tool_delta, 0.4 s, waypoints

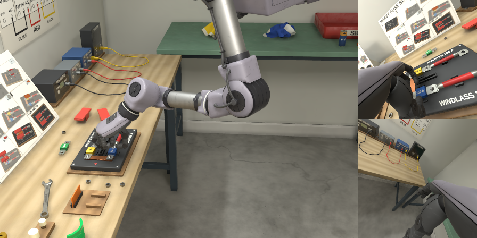R 202 538 1821, 0 100 0, -78 0 62, 96, tips 15 -12 123, 26 105 124, 5 106 125, -16 106 122, -40 102 103. L -225 664 1095, -2 100 1, 99 2 12, 16, tips 15 -25 109, 23 -67 110, 5 -44 69, -12 -41 61, -27 -39 56. Base. Camera 704, -1 46 89, 100 3 0

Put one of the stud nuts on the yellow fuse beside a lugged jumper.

R500500500 L538467490499499493493t501496499i500504499m500500505r500501505l500501503
